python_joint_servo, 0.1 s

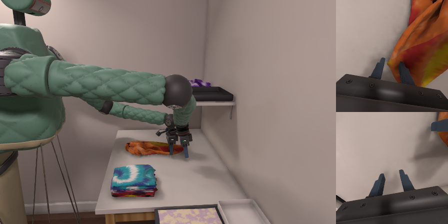R joints 86 8 -117 84 -103 60 -87, 790 140 872, 18 0 -98, 17 99 3, 40. L joints 34 44 -50 97 53 -89 34, 737 318 804, 0 0 -100, 7 100 0, 38. Torso joints 824. Base. Camera 443 -1068 1472, 19 94 -27, 98 -19 2
right.servo_j([1.504, 0.139, -2.048, 1.463, -1.799, 1.041, -1.522])
right.gripper.move(0.040)
left.servo_j([0.591, 0.776, -0.866, 1.685, 0.919, -1.548, 0.598])
left.gripper.move(0.038)
torso.move(0.824)
base.move(0.000, 0.000, 0.000)

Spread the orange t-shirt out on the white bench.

left.servo_j([0.586, 0.770, -0.869, 1.672, 0.912, -1.536, 0.593])
